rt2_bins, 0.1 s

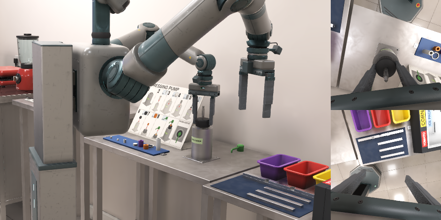R 479 -313 318, 0 0 -100, 0 -100 0, 128. L 568 200 165, 0 0 -100, -72 70 0, 61. Base. Camera -384 -1582 602, 39 90 -19, 92 -39 3

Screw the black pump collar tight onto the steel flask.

0 128 128 128 128 128 128 0 128 128 128 128 128 88 154 128 128 128
